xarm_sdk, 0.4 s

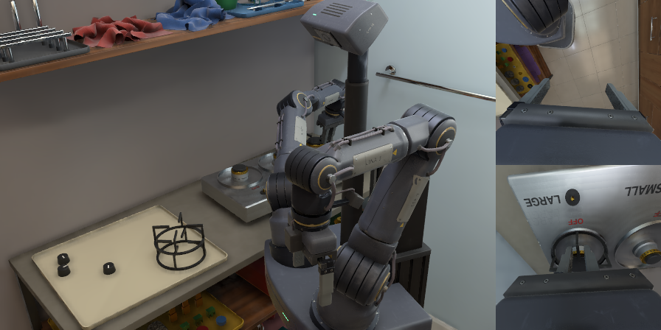R -306 -719 951, 7 -23 -97, 95 30 0, 22. L 216 305 1169, 0 0 -100, 0 100 0, 110. Base. Camera 531 1015 1781, -25 -86 -44, -95 30 -5
right.set_servo_cartesian([-306.3, -718.6, 951.2, 179.9, 14.0, 107.6])
right.set_gripper_position(167)
left.set_servo_cartesian([216.2, 305.5, 1169.0, 180.0, 0.0, 180.0])
left.set_gripper_position(850)
base.move(0.0, 0.0, 0.0)

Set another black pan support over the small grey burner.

right.set_servo_cartesian([-262.9, -693.0, 973.2, 180.0, 13.7, 110.1])
right.set_gripper_position(220)
left.set_servo_cartesian([216.3, 305.5, 1169.0, 179.9, 0.0, 180.0])
base.move(0.1, 0.0, 0.0)
